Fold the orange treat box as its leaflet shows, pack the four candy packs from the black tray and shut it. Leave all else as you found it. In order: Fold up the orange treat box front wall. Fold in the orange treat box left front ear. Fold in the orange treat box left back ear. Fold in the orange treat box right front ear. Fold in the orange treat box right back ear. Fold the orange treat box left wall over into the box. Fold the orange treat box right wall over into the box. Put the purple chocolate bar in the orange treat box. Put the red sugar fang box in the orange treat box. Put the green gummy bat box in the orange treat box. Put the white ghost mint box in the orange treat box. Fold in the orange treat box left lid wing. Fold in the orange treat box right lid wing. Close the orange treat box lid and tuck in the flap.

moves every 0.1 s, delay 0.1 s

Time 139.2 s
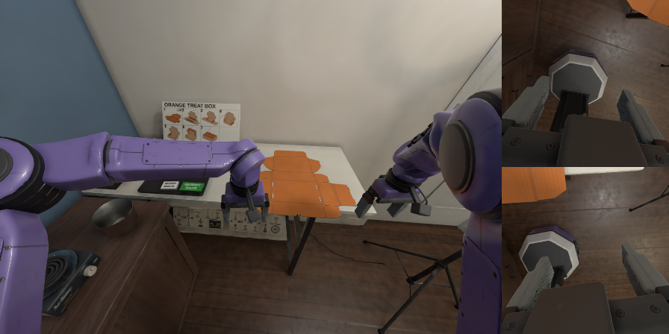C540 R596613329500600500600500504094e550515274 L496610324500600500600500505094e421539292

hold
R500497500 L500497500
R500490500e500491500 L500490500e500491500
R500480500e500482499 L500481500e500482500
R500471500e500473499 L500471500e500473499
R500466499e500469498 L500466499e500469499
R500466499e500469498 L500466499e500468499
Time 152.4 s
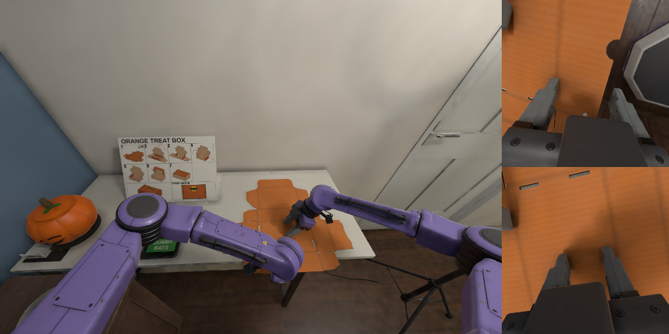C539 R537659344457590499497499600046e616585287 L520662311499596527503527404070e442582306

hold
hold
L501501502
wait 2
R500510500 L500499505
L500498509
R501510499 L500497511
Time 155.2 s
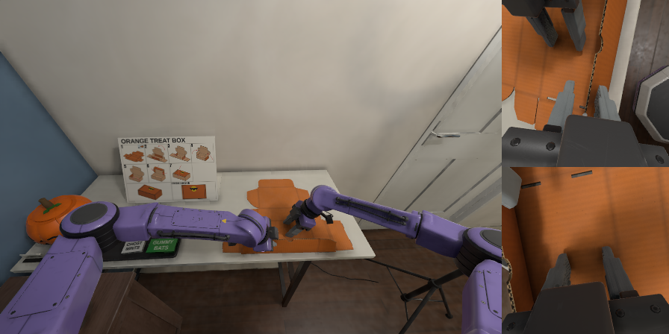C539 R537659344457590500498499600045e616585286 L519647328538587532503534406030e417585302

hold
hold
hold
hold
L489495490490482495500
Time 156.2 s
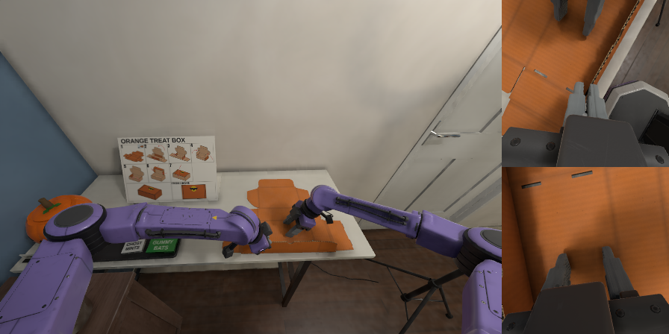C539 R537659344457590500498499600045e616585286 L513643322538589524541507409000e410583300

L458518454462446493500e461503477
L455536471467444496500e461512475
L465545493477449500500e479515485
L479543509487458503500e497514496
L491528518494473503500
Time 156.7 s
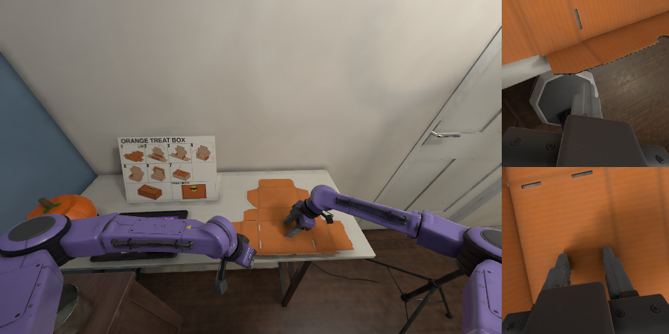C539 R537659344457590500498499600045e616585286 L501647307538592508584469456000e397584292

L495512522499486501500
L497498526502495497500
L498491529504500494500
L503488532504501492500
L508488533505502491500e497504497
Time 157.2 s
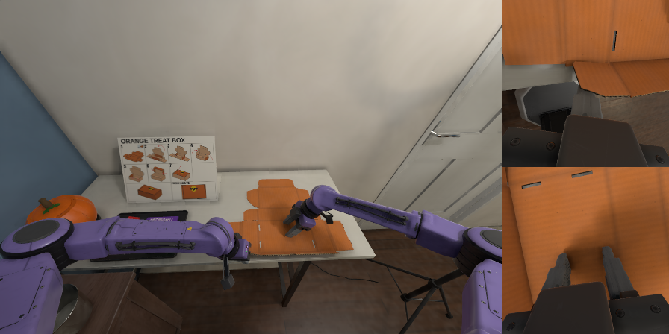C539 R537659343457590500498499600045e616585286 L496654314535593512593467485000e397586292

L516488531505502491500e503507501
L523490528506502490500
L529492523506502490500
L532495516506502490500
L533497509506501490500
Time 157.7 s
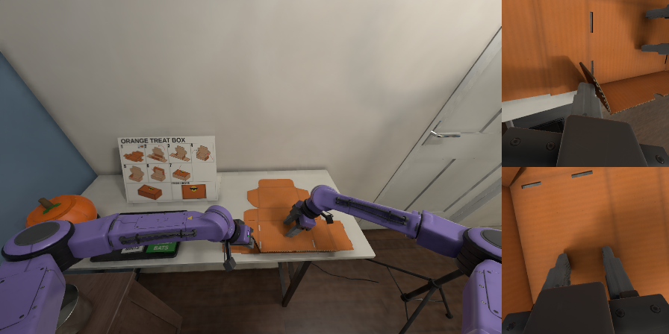C539 R537659343457590500498499600045e616585286 L501650324545588516589458481000e398588292

L531500504506501490500e511514504
L529503498505501491500e509517502
L526505493503502492500
L523507489502502494500
L520508487
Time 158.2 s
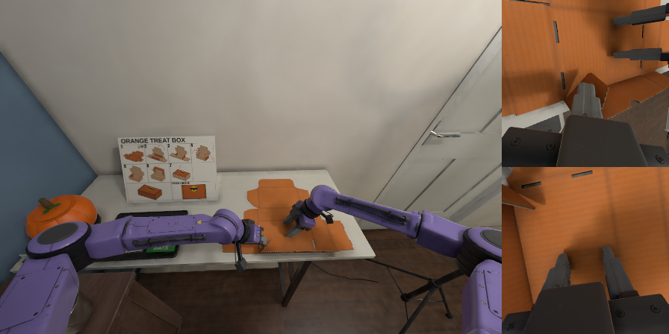C539 R537659343457590500498499600045e616585286 L513650326556580522582449475000e402593294

L515508487
L511507488
L507505492500500499500
hold
hold
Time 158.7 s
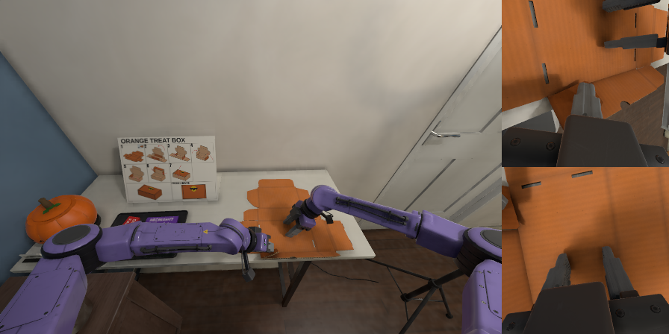C539 R537659343457590500498499600045e616585286 L519652322559577522580446474000e405596294

hold
hold
hold
hold
L500502500
hold
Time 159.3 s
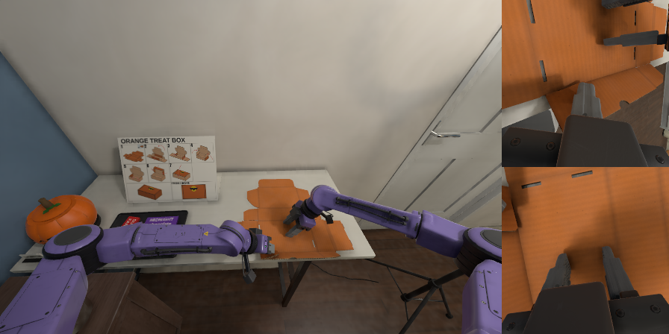C539 R537659343457590500498499600045e616585286 L519653321560577522580446474000e405597294

hold
hold
hold
L499498504
L494484520499499503500
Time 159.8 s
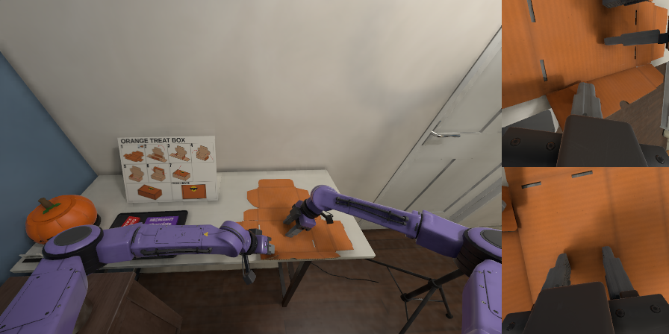C539 R537659343457590500498499600045e616585286 L519653321560577522580446474000e405597294

L486469539498497507500e502473508
L474464558495493516500e510459514
L465470568492489524500e522455518
L459488573490487529500e534462520
L458508574489486531540e545474520
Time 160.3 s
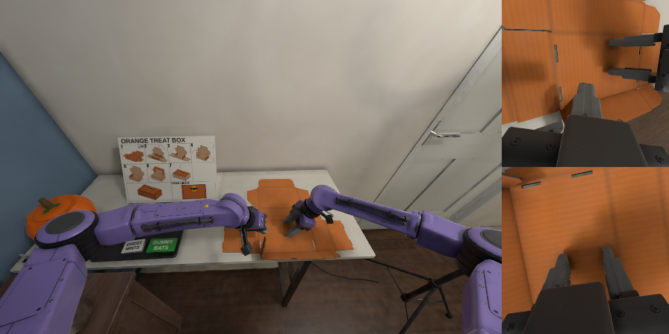C539 R537659344457590500498499600045e616585286 L511643337545587522589458482000e407587298

L461530571489486530540e555490519
L466544564491487528540e559504515
L476546546494491520516
L487538527
L496528511
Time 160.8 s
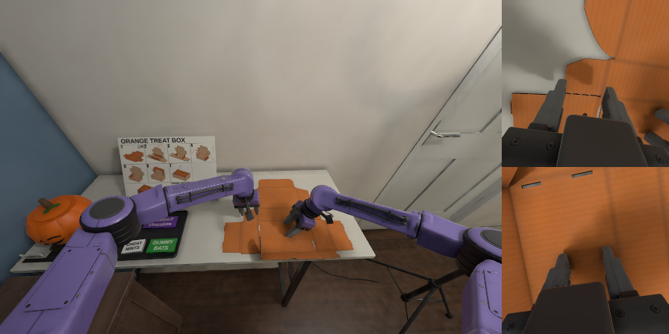C539 R537659343457590500498499600045e616585286 L498655360510599514599490501050e425583304

L500519504
L504512502
L506506502
L508503502
L508501501
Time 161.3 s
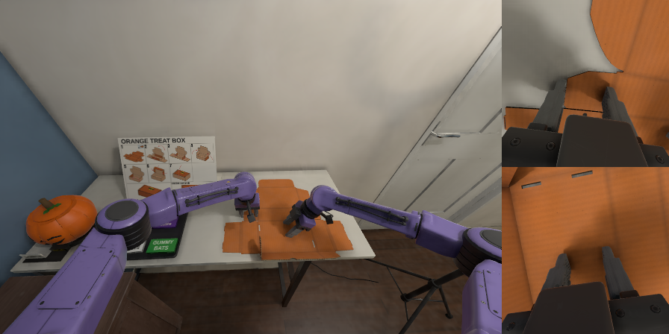C539 R537659344457590500498499600045e616585286 L499661362507599514600493502050e431586305

L508501501500500500500
R500510498
hold
hold
hold
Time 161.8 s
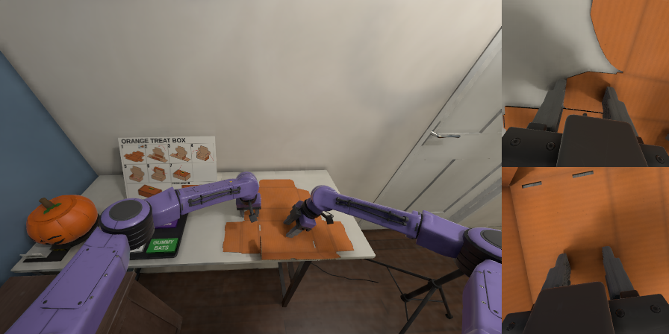C539 R537659343458591500498499600045e617585286 L499661362505599514600494502051e433586305

L505500500
L505498500
L505494500
L506490500
L508486500e500496501
L510483500e503495502
L514480500e506494502
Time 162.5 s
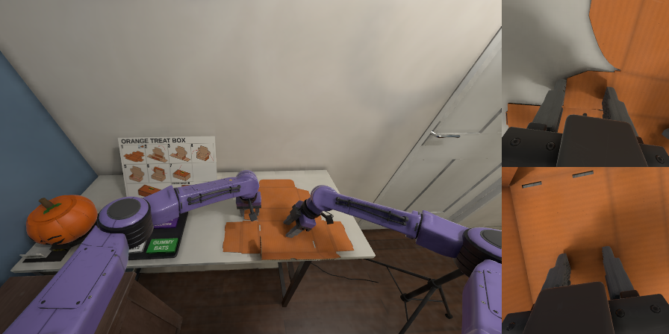C539 R537659343458591500498499600045e617585286 L500658362505599514600494502051e432584305

L516479500
L508487500500500494500
L497498500500500490500
L489510500500500485500
L487517500500500482500
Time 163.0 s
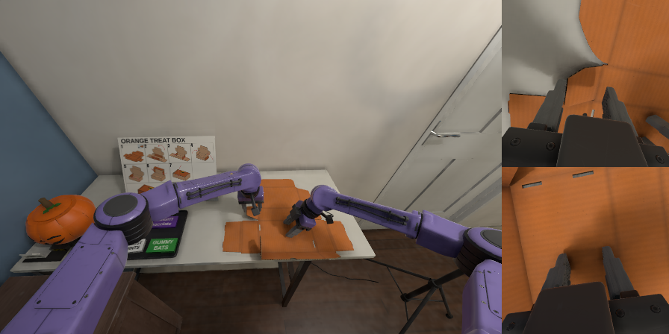C539 R537659343457590500498499600045e616585286 L501651362508599515600492502050e431582305

L493519501500499481500e464524489
L500517502500499481500
L507508501500500485500
L510498501500500489500
L515487501500500493500
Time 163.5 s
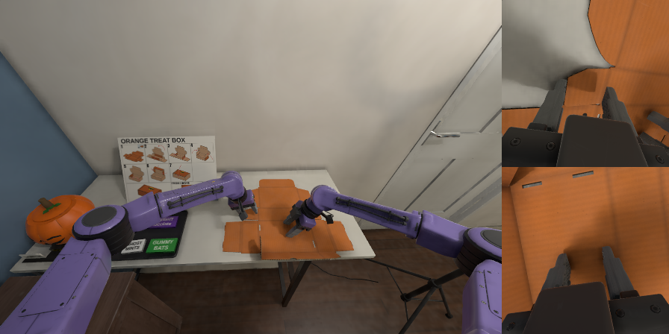C539 R537659343458591500498499600045e616585286 L499657362530594515595470502051e419589302

L519481501500500494500
L525478501
L528480500500500497489
L523483502e514495504
L522488502500500499490
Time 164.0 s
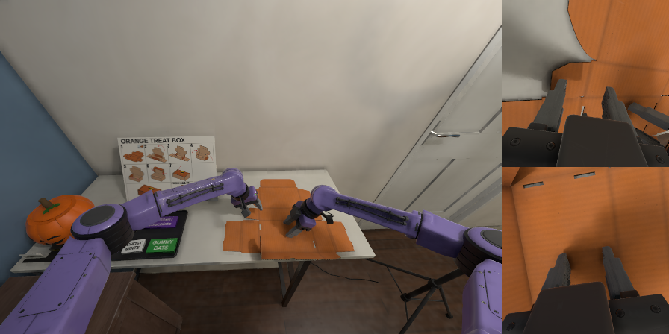C539 R537659343457590499497499600045e616585286 L505651362536592515593463502040e420587303

L525495502
L529501502
L529507502
L528512502
L524516502
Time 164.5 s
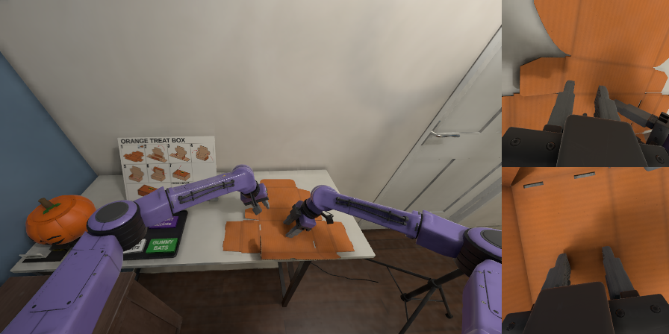C539 R537659343457591499497499600045e616585286 L514648363537592515593463502030e428587304

L520519502e521512500
L515518502
L511517502
L507514502
L504511501
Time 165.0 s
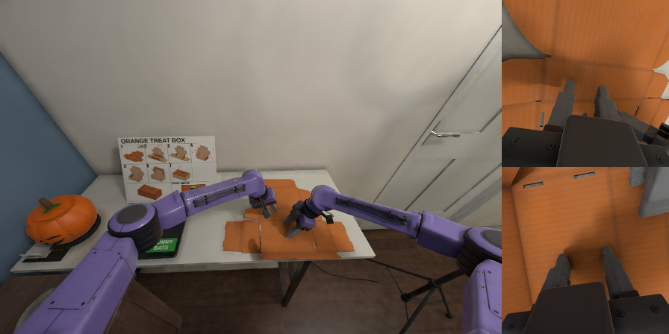C539 R537659343457591499497499600045e616585286 L522654363537592515593463502030e436590305

L502508501
hold
hold
hold
hold
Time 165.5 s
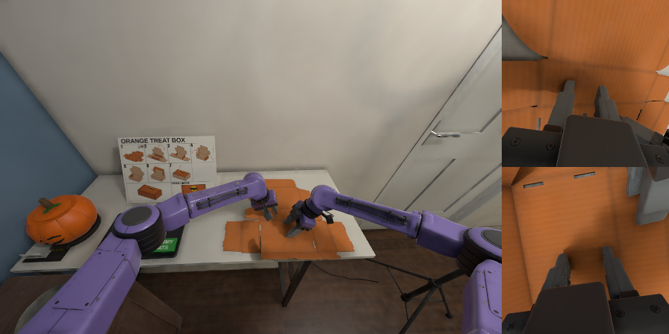C539 R537659343458591499497499600045e616585286 L523657363537592515593463502030e437591305

L489489502499500504520
L475478502499501509500
L455477502499501516500e481477502
L441488502500502521500
L437505501499502522500
L443518501499502519500
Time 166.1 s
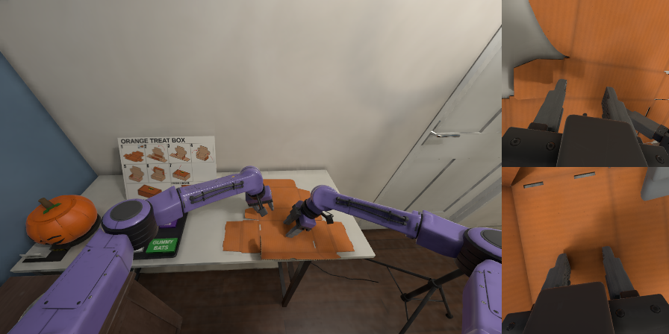C539 R537659343457590499497499600045e616585286 L513651363526596515597474501050e433586305

L464523501499502500500e471512494
L485521501499501481500
L500510502499500475500
L507498502500500480500
L511486502500500489500
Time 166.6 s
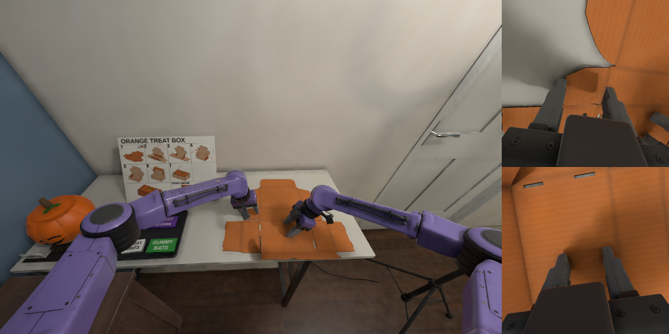C539 R537659343457590499497499600045e616585286 L500657362523596513597477499050e422589303

L515481501500500494500
L518478502
L520479502500500498490
L521484501e515495505
L523489501500500500490e517497504
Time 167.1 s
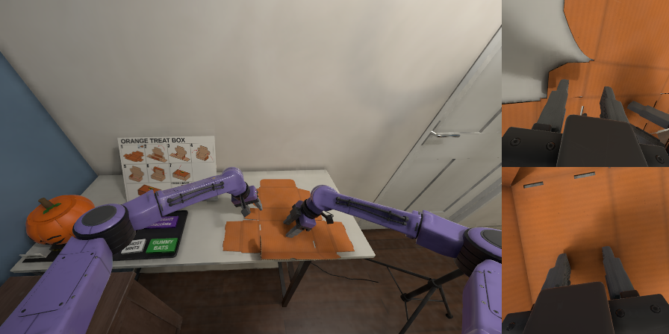C539 R537659343458591499497499600045e616585286 L505650363537592514593463499040e421587303

L526496501e521500504
L528501501e524500504
L529507501e527503504
L528512501e526506502
L524517501
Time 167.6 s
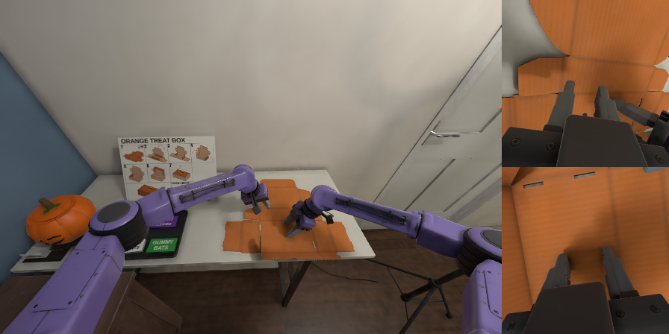C539 R537659343458591499497499600045e616585286 L515648362537592514593463499030e429587305

L520519502
L514519502
L511517501
L507514501
L504511501
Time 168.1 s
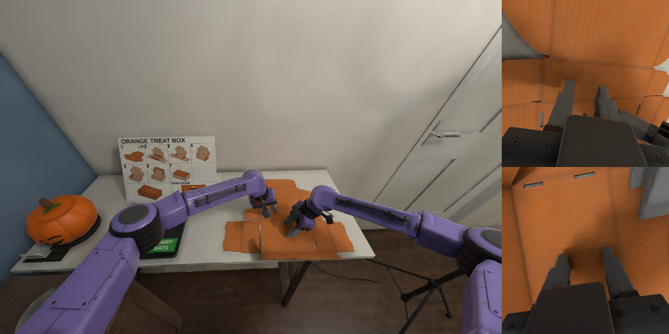C539 R537659343457591499497499600045e616585286 L522654362537592514593463499030e437590305

L502508502
hold
hold
hold
hold
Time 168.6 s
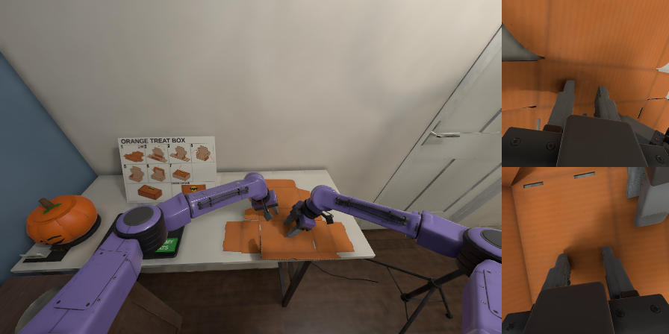C539 R537659343458591499497499600045e616585286 L523657362537592514593463499030e438591305

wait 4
L487490502500500504520
L473480502500500509500e486483503
L454480502500500515500e479479503
L441489502499500520500e476480500
L437504502499500522500e481485500
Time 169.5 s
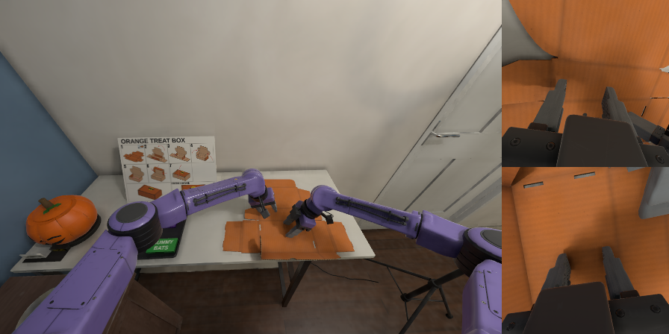C539 R537659343457590499497499600045e616585286 L518653363531594514595469499050e435588305

L443515502499500519500e482492498
L463521501499500500500e471508495
L484520501499500481500e459522489
L500510501499500475500e463523489
L507498502500500480500
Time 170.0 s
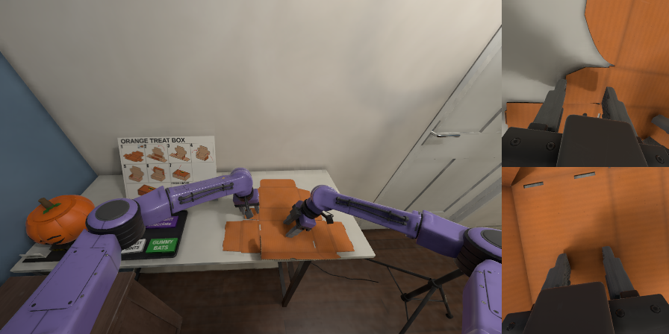C539 R537659343457590499497499600045e616585286 L500656362519597514598481499050e425586304

L512487502500500489500
L515481501500500494500
L518478501
L519479501500500498490
L521484501
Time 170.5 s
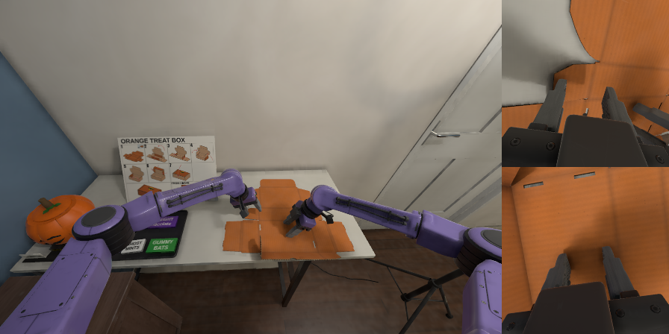C539 R537659343457591499497499600045e616585286 L504652362536592514593463499050e420588303

L523489502500500500490e519497505
L526495502
L529501501
L529507501
L528513501
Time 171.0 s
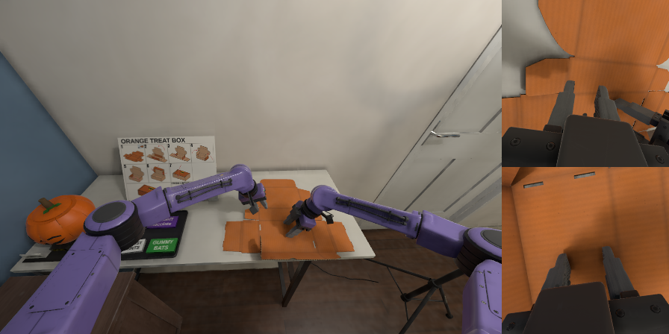C539 R537659343458591499497499600045e616585286 L513648362537592514593463499030e427587304

L524517501
L520519501
L514518501e515512499
L510517501
L507514502
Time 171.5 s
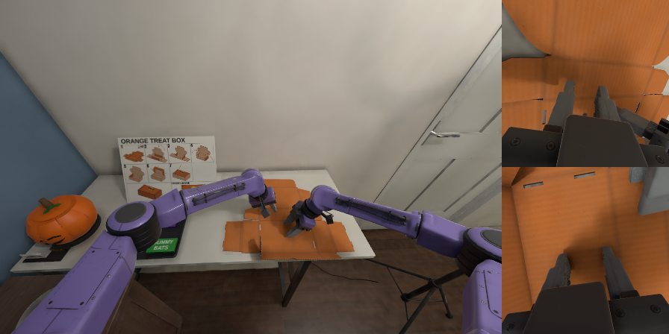C539 R537659343457591499497499600045e616585286 L521653362537592514593463499030e436589305

L505511502
hold
L501505501
hold
hold
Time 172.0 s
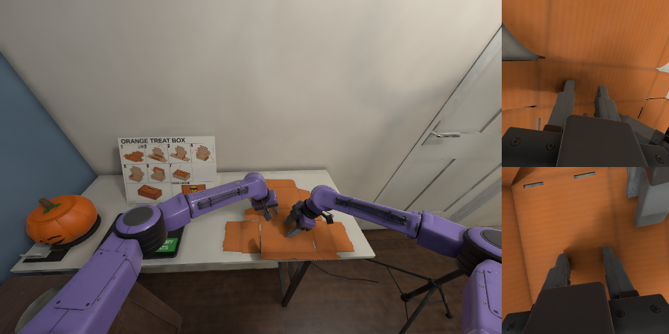C539 R537659343457591499497499600045e616585286 L523657362537592514593463499030e438591304

hold
L485488502499500502521
L469477502499500505500
L448476503500500510500e465479501
L437487502500500514500e464481499
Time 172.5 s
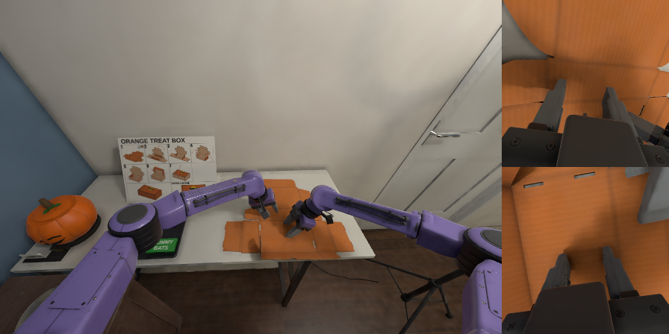C539 R537659343457590499497499600045e616585286 L520655362535593514593464499051e435590305

L437508502500500516500e470490497
L446525502499500514500e480499497
L464529502499500510500e489505497
L481525501499500506500
L493516501
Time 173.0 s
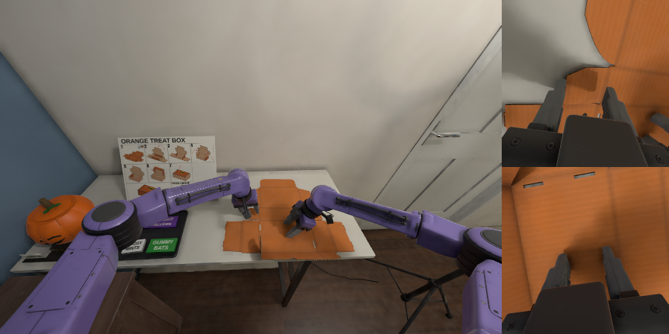C539 R537659343458591499497499600045e616585286 L499657363519597514598481499051e425586304

hold
hold
hold
hold
L505501501500500499500
L509499501500500498500
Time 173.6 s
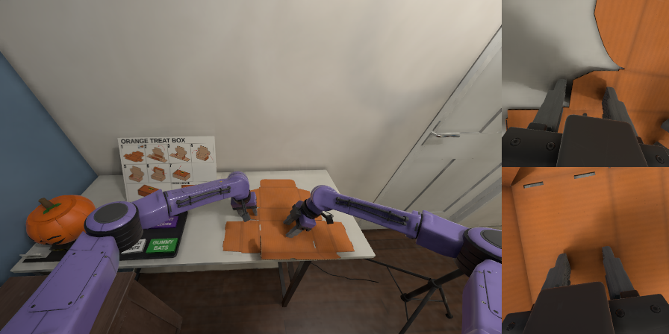C539 R537659343458591499497499600045e616585286 L498660362517598514599483499051e425587304

L510496501500500495500
L508491502500500493500
L507486502500500489500
L509483502499501486500
L513481502499500486500e485505495
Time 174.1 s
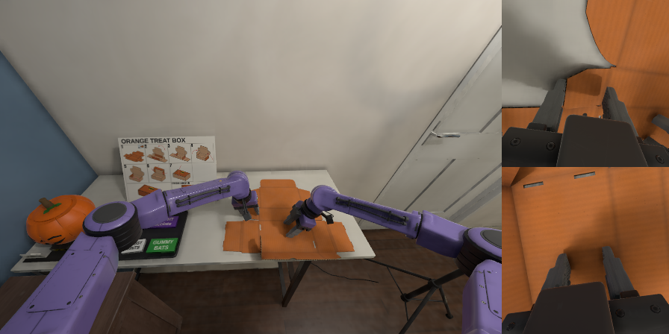C539 R537659343458591499497499600045e616585286 L501657362523596514597477499051e424587304

L516481501499500487500
L519483501
L521485501500501495489
L522488501500501497500
L523492501500500498488
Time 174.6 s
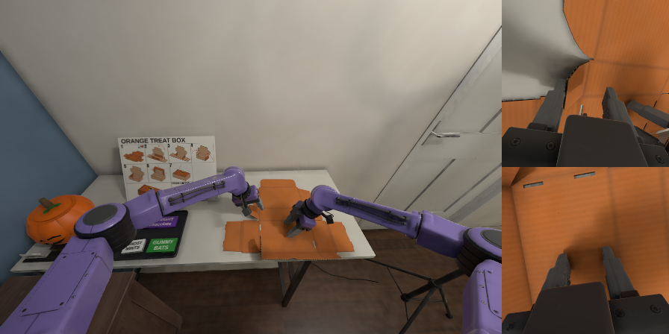C539 R537659343458591499497499600045e616585286 L506650362536592514593464499042e422587303

L525497501500500499500
L528501501
L529507501e527505504
L528512501e526509502
L524517501
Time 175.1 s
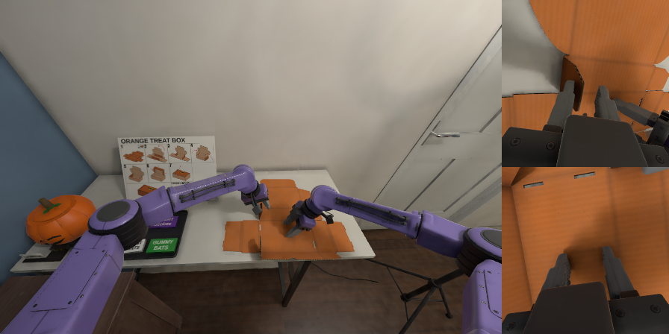C539 R537659343458591499497499600045e616585286 L515648362537592514593463499030e429586305

L520519501
L515519501
L511517501
L507514502
L505511502
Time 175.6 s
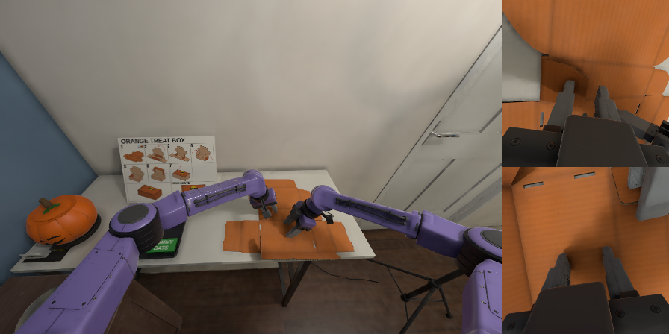C539 R537659343457591499497499600045e616585286 L522654362537592514593463499030e436590305

L502508502
hold
hold
hold
L496488500
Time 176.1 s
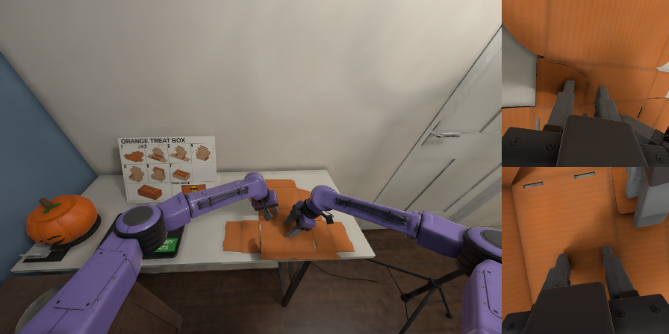C539 R537659343458591499497499600045e616585286 L524657362537592514593463499030e438591305

L492473499e486487502
L487456495e476478502
L485451491500503500515e473476501
L492463485505517501500e478486500
R502508499499502500500 L502481481511533501500e485498499
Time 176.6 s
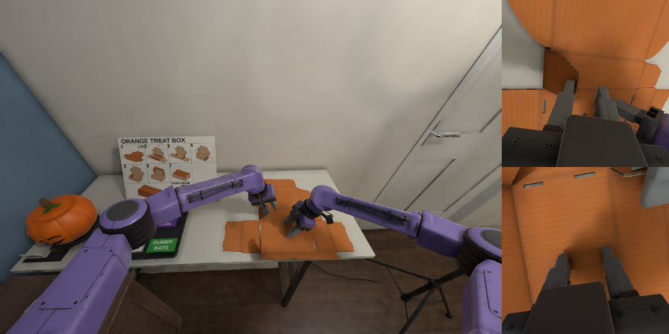C539 R537659343457590499497499600045e616585286 L521647361537592514593463499030e432586305

R519494497495514498500 L511498478516546502500e492508498
R539478491489528497500 L516507478518553502500e499515498
R558459475484541496500 L518512478519556503500e505518498
R566444457480548498460 L519515477520557502500e506521497
R568446436477550499460 L518520478520557502500e511523497
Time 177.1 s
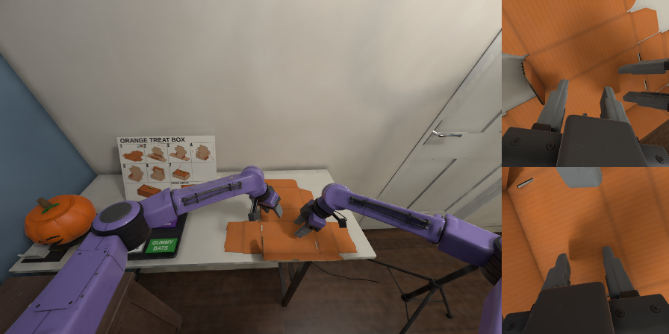C540 R548652339460592501524509597040e621582279 L524644351542591508574472439045e429587303

R566457422474550500475 L517526480520557502500e514524496
R556477415472550499500 L517532483520556502500e517525495
R544496417471550499500 L517535485519554502500e520524495
R528515433473550499500 L513531490515540501500e516520495
R514529454477549499500 L508525494
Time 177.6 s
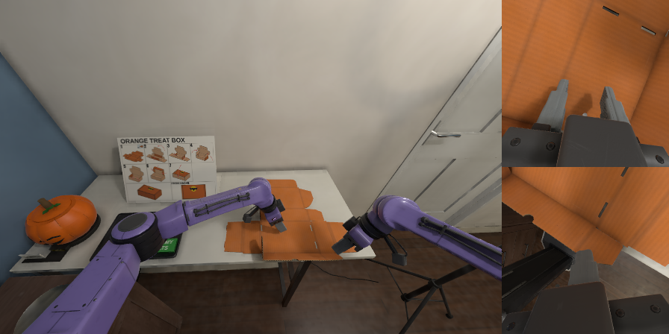C540 R570641312461592497576534555000e634579245 L531654345542591500513494401045e434596302

R505540474485546500500 L503520498
R500546489494540499500 L500518499
R500542503506522496500 L499513500
R501532515514504492500 L499512500
R502516522515494493500
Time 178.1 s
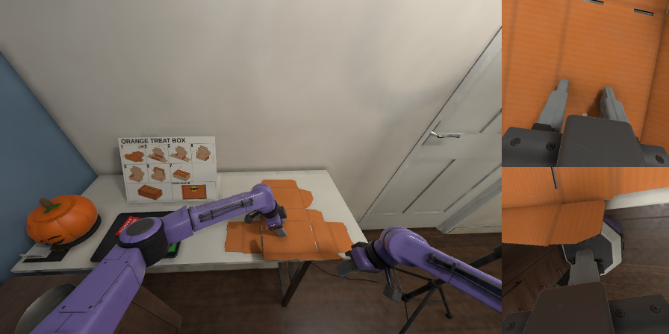C539 R572656304462592506593537506000e634580232 L532660344543590500499500400045e437600302

R503502524511492496500 L499512500499501501500
R504491527508495501500
R503484529506496505500
R498481532505497508500
R491480533505497509500
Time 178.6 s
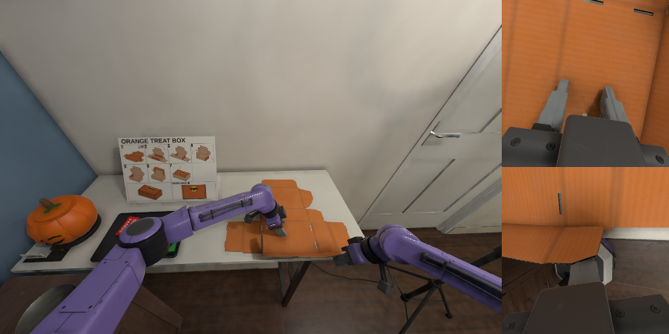C539 R573655313464592516592534518000e634580236 L532660345543590500499500400045e437600302

R483482531505497510500
R476485528506497510500
R471489522506498510500
R467492516506498510500
R467496510506499510500
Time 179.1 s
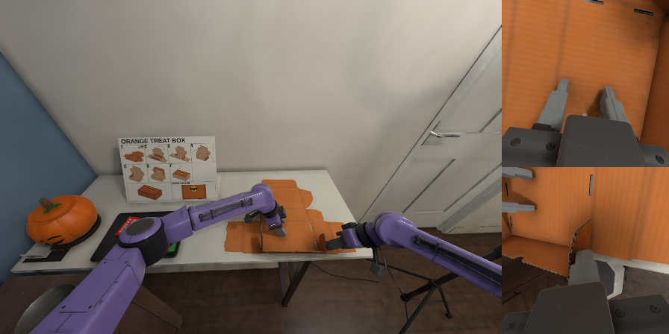C539 R567650322453586520588542523000e634580242 L532660345543590500499500400045e437600302

R469500504506499510500
R471504499504498509500
R474508495503498508500
R478510492501498506500
R482511490
